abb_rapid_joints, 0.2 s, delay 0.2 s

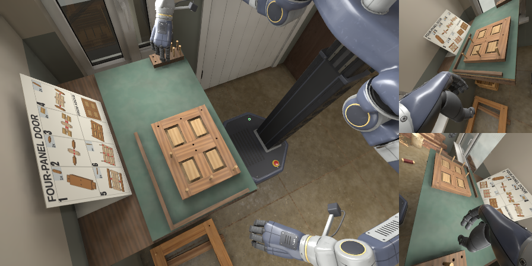R joints 79 74 -77 86 103 -79 -54, 460 -353 131, 1 1 -100, 54 84 1, 21, tips 15 29 124, 24 65 125, 6 65 126, -10 41 65, -21 39 59. L joints 89 85 -88 93 111 -65 -47, 434 384 143, 0 0 -100, -71 70 0, 45, tips 14 -17 125, 21 -78 126, 4 -77 126, -13 -78 122, -28 -80 109. Torso joints 540. Base. Camera 657 256 825, -23 -32 -92, -90 42 8
T_ROB_R: MoveAbsJ [78.8,73.6,-76.6,85.9,102.6,-78.8,-53.9], vmax, fine, tool0;
T_ROB_R: g_MoveTo 21.1;
T_ROB_R: Set_thumb [15.3,28.9,124.2];
T_ROB_R: Set_index [23.6,65.3,125.0];
T_ROB_R: Set_middle [5.9,64.7,125.5];
T_ROB_R: Set_ring [-10.2,40.7,65.4];
T_ROB_R: Set_little [-21.1,38.9,59.2];
T_ROB_L: MoveAbsJ [89.4,85.3,-87.5,92.6,111.3,-65.4,-46.8], vmax, fine, tool0;
T_ROB_L: g_MoveTo 45.4;
T_ROB_L: Set_thumb [14.3,-16.8,124.8];
T_ROB_L: Set_index [21.1,-77.6,125.8];
T_ROB_L: Set_middle [3.6,-77.0,125.8];
T_ROB_L: Set_ring [-12.8,-78.3,122.0];
T_ROB_L: Set_little [-27.7,-79.6,109.2];
Set_torso [540.2];
Set_base [0.0,0.0,0.0];

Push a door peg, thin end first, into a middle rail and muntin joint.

T_ROB_R: MoveAbsJ [82.7,73.1,-76.6,77.0,104.7,-84.9,-68.2], vmax, fine, tool0;
T_ROB_R: g_MoveTo 21.0;
T_ROB_R: Set_index [24.1,65.1,125.0];
T_ROB_R: Set_middle [5.9,64.6,125.2];
T_ROB_R: Set_ring [-10.2,40.7,65.6];
T_ROB_R: Set_little [-21.0,39.2,58.9];
T_ROB_L: MoveAbsJ [89.3,85.4,-87.5,92.5,111.4,-65.5,-46.7], vmax, fine, tool0;
T_ROB_L: g_MoveTo 44.9;
T_ROB_L: Set_thumb [14.4,-16.9,124.8];
T_ROB_L: Set_index [21.1,-77.5,125.6];
T_ROB_L: Set_ring [-12.8,-79.0,121.9];
T_ROB_L: Set_little [-27.7,-79.3,109.1];
Set_base [0.1,0.0,0.0];
